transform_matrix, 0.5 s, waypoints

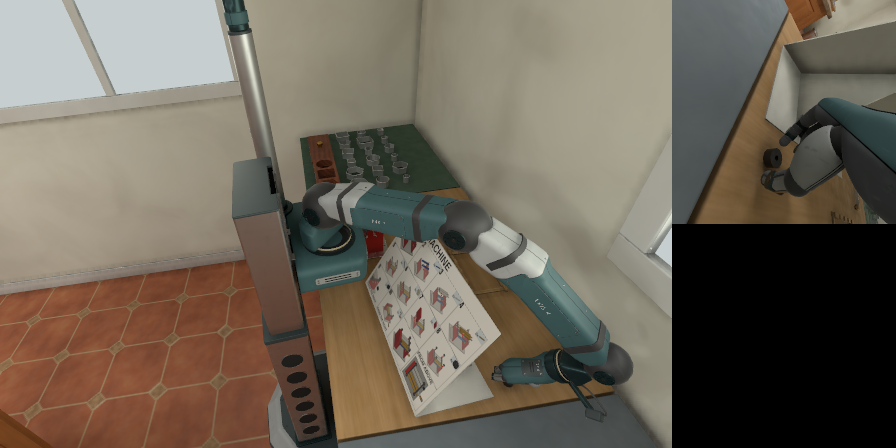R 401 -366 22, 13 33 -93, -92 38 0, 25, tips 15 19 124, 15 75 125, 6 43 74. Base. Camera -29 -721 865, 12 78 -62, 97 -21 -8
matrix: -0.357 -0.924 0.133 0.401 -0.864 0.381 0.330 -0.366 -0.356 0.003 -0.935 0.022; gripper: 0.025; thumb: 0.015 0.019 0.124; index: 0.015 0.075 0.125; middle: 0.006 0.043 0.074
base: 0.000 0.000 0.000

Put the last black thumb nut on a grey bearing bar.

matrix: -0.356 -0.925 0.131 0.401 -0.865 0.380 0.328 -0.366 -0.353 0.003 -0.936 0.016; gripper: 0.018; thumb: 0.015 0.024 0.124; index: 0.015 0.070 0.125; middle: 0.007 0.044 0.074
